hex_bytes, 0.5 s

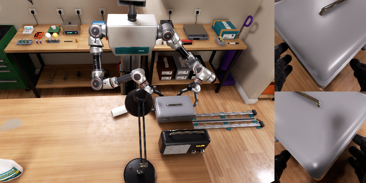R 172 957 753, 59 64 -49, -64 0 -77, 108, tips 0 -65 145, 23 65 146, 0 61 147, -23 61 147. L 369 957 772, -49 64 -59, -77 -1 63, 108, tips 0 65 145, 23 -65 146, 0 -61 147, -23 -61 147. Base. Camera 2125, 3 74 67, 100 -3 0

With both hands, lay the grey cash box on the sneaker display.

8157F08168008008003E980084580B80083880A8007AD8098007AD80981581D81C8008008003DA8007C67F68007ED7FE80084C7FF80084C7FF800800800
